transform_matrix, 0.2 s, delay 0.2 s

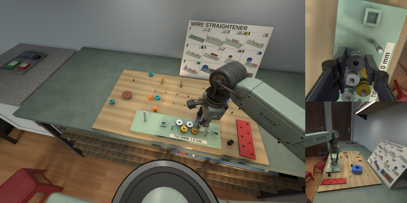R 547 -121 830, 0 0 -100, -99 -17 0, 26. Base. Camera 231 16 1316, 62 13 -77, 21 -98 0
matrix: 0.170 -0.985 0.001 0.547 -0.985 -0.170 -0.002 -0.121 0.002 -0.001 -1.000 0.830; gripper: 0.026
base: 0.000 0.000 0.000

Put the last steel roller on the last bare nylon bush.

matrix: 0.170 -0.985 0.002 0.547 -0.985 -0.170 -0.002 -0.121 0.002 -0.001 -1.000 0.814; gripper: 0.023
